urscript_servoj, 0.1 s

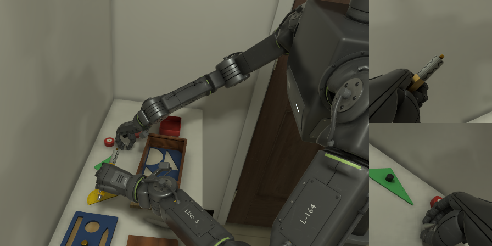R joints 33 30 -60 75 10 -52 65, 558 -192 792, 0 0 -100, 99 -17 0, 7, tips 12 30 104, 20 50 104, 5 50 105, -9 36 47, -18 36 42. L joints 18 33 -55 96 -48 -28 115, 545 73 914, 53 -49 -69, -82 -10 -56, 17, tips -11 -5 100, 17 -35 53, 4 -35 55, -8 -32 46, -18 -31 47. Torso joints 839. Base. Camera 338 636 1516, 3 -82 -57, -99 -12 12
servoj([0.5688, 0.5215, -1.0518, 1.3062, 0.1776, -0.9146, 1.1308]) # right
rq_move(232) # right
set_thumb([0.012, 0.030, 0.104]) # right
set_index([0.020, 0.050, 0.104]) # right
set_middle([0.005, 0.050, 0.105]) # right
set_ring([-0.009, 0.036, 0.047]) # right
set_little([-0.018, 0.036, 0.042]) # right
servoj([0.3206, 0.5834, -0.9559, 1.6671, -0.8332, -0.4834, 2.0085]) # left
rq_move(201) # left
set_thumb([-0.011, -0.005, 0.100]) # left
set_index([0.017, -0.035, 0.053]) # left
set_middle([0.004, -0.035, 0.055]) # left
set_ring([-0.008, -0.032, 0.046]) # left
set_little([-0.018, -0.031, 0.047]) # left
set_torso([0.839])
set_base([0.000, 0.000, 0.0000])

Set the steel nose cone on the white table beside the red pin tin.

servoj([0.5682, 0.5215, -1.0519, 1.3055, 0.1766, -0.9135, 1.1315]) # right
set_thumb([0.012, 0.029, 0.104]) # right
set_index([0.020, 0.051, 0.104]) # right
set_middle([0.005, 0.051, 0.105]) # right
servoj([0.3210, 0.5837, -0.9563, 1.6677, -0.8323, -0.4839, 2.0078]) # left
rq_move(198) # left
set_index([0.017, -0.036, 0.052]) # left
set_middle([0.004, -0.036, 0.054]) # left
set_ring([-0.009, -0.033, 0.047]) # left
set_little([-0.019, -0.034, 0.044]) # left
set_base([0.000, 0.000, 0.0004])
